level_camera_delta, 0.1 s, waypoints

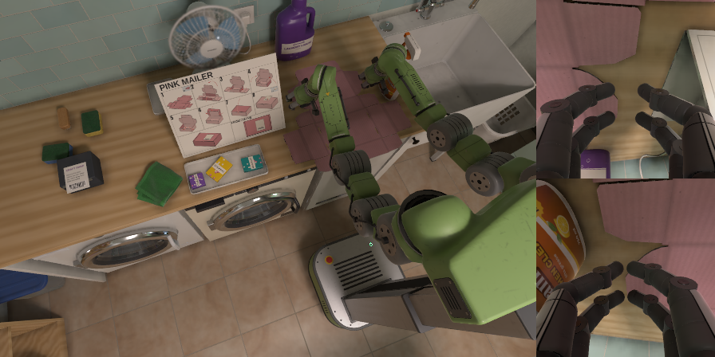R 438 1067 854, 2 93 37, -95 13 -29, 3, tips 19 -9 146, 18 9 147, -18 9 146, -18 -9 146. L 137 1067 744, -25 93 27, -91 -13 -38, 23, tips 18 20 147, 18 -19 146, -18 -20 147, -18 20 147. Base. Camera 2021, 2 93 36, 100 -2 0

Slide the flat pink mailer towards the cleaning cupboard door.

R498525506500500500499t500499500i500500500m500501500r500500500 L502525508500500500501t500501500i500500500m500500500r500500500 B500500500
